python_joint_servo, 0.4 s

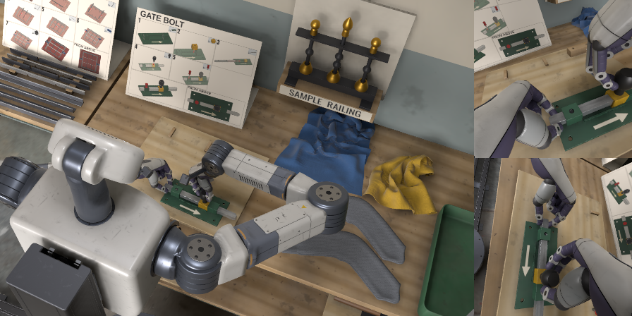R joints 81 38 -102 118 68 -61 23, 416 -76 85, -15 -28 -95, 46 83 -31, 25, tips 15 27 124, 24 67 125, 6 68 125, -10 42 56, -22 42 51. L joints 16 40 -52 126 15 -59 73, 418 51 35, -2 -47 -88, -100 4 0, 2, tips 15 -35 123, 16 -59 124, 7 -45 62, -10 -43 56, -22 -41 51. Torso joints 720. Base. Camera -415 -456 1565, 55 19 -82, 41 -91 6
right.servo_j([1.421, 0.671, -1.780, 2.052, 1.191, -1.060, 0.402])
right.gripper.move(0.025)
right.move_thumb(0.015, 0.027, 0.124)
right.move_index(0.024, 0.067, 0.125)
right.move_middle(0.006, 0.068, 0.125)
right.move_ring(-0.010, 0.042, 0.056)
right.move_little(-0.022, 0.042, 0.051)
left.servo_j([0.274, 0.706, -0.910, 2.192, 0.263, -1.033, 1.270])
left.gripper.move(0.002)
left.move_thumb(0.015, -0.035, 0.123)
left.move_index(0.016, -0.059, 0.124)
left.move_middle(0.007, -0.045, 0.062)
left.move_ring(-0.010, -0.043, 0.056)
left.move_little(-0.022, -0.041, 0.051)
torso.move(0.720)
base.move(0.000, 0.000, 0.000)

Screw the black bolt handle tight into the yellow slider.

right.servo_j([1.317, 0.624, -1.690, 2.122, 0.921, -1.430, 1.505])
right.gripper.move(0.010)
right.move_thumb(0.018, 0.053, 0.115)
right.move_index(0.022, 0.053, 0.121)
right.move_middle(0.006, 0.054, 0.120)
right.move_ring(-0.010, 0.044, 0.055)
right.move_little(-0.021, 0.042, 0.050)
left.servo_j([0.274, 0.708, -0.910, 2.190, 0.265, -1.030, 1.268])
left.gripper.move(0.000)
left.move_thumb(0.018, -0.070, 0.104)
left.move_index(0.022, -0.028, 0.106)
left.move_middle(0.007, -0.045, 0.063)
left.move_little(-0.021, -0.041, 0.051)
